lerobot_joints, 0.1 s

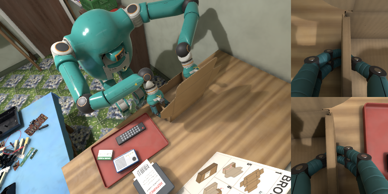R joints 93 31 -60 93 43 -95 165, 595 -12 846, 50 -6 -87, -3 -100 5, 3, tips 0 -21 143, 12 -1 146, -12 -1 145. L joints 101 75 -85 111 -119 62 -23, 594 247 846, 50 2 -87, -4 -100 -5, 3, tips 0 19 144, 12 -2 144, -12 -1 146. Torso joints 403. Base. Camera 883 -214 1523, -53 25 -81, 60 78 -16
{"right_j1.pos": 92.5, "right_j2.pos": 31.3, "right_j3.pos": -59.9, "right_j4.pos": 93.4, "right_j5.pos": 43.3, "right_j6.pos": -95.1, "right_j7.pos": 164.5, "right_grip.pos": 3, "right_thumb_x.pos": 0.0, "right_thumb_y.pos": -21.1, "right_thumb_z.pos": 143.5, "right_index_x.pos": 11.5, "right_index_y.pos": -0.7, "right_index_z.pos": 146.0, "right_middle_x.pos": -11.5, "right_middle_y.pos": -0.6, "right_middle_z.pos": 145.5, "left_j1.pos": 101.1, "left_j2.pos": 75.3, "left_j3.pos": -84.6, "left_j4.pos": 111.0, "left_j5.pos": -119.2, "left_j6.pos": 62.0, "left_j7.pos": -23.1, "left_grip.pos": 3, "left_thumb_x.pos": 0.0, "left_thumb_y.pos": 19.0, "left_thumb_z.pos": 144.2, "left_index_x.pos": 11.5, "left_index_y.pos": -2.1, "left_index_z.pos": 144.4, "left_middle_x.pos": -11.5, "left_middle_y.pos": -1.0, "left_middle_z.pos": 145.7, "t1.pos": 402.5, "forward.pos": 0.0, "left.pos": 0.0, "turn_left.pos": 0.0}

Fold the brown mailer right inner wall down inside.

{"right_j1.pos": 92.6, "right_j2.pos": 31.0, "right_j3.pos": -60.0, "right_j4.pos": 93.3, "right_j5.pos": 43.2, "right_j6.pos": -95.1, "right_j7.pos": 164.6, "right_grip.pos": 0, "right_thumb_x.pos": 0.0, "right_thumb_y.pos": -5.2, "right_thumb_z.pos": 137.9, "right_index_x.pos": 11.5, "right_index_y.pos": -20.6, "right_index_z.pos": 134.3, "right_middle_x.pos": -11.5, "right_middle_y.pos": -19.5, "right_middle_z.pos": 134.1, "left_j1.pos": 101.1, "left_j2.pos": 75.1, "left_j3.pos": -84.6, "left_j4.pos": 111.2, "left_j5.pos": -119.6, "left_j6.pos": 61.7, "left_j7.pos": -23.1, "left_grip.pos": 0, "left_thumb_x.pos": 0.0, "left_thumb_y.pos": 1.0, "left_thumb_z.pos": 136.4, "left_index_x.pos": 11.5, "left_index_y.pos": 19.9, "left_index_z.pos": 130.5, "left_middle_x.pos": -11.5, "left_middle_y.pos": 15.9, "left_middle_z.pos": 136.4, "t1.pos": 402.4, "forward.pos": -0.2, "left.pos": -0.1, "turn_left.pos": 0.0}
